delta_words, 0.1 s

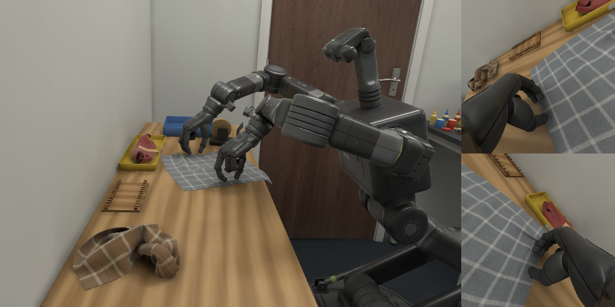R -104 405 1235, -2 100 -3, -90 -3 -43, 28, tips 15 25 124, 24 68 125, 7 68 125, -10 40 66, -22 39 59. L 21 404 1007, -3 100 0, 90 2 44, 28, tips 15 -25 125, 24 -68 125, 6 -68 125, -10 -40 66, -22 -39 60. Base. Camera 1231, 2 32 95, 100 -6 0

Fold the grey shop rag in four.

R left 1 down 5 near 1 tipaway 0t500500500i500500500m500500500l500500500 L down 6 away 1t500500500i500500500m500500500r500500499l500500500
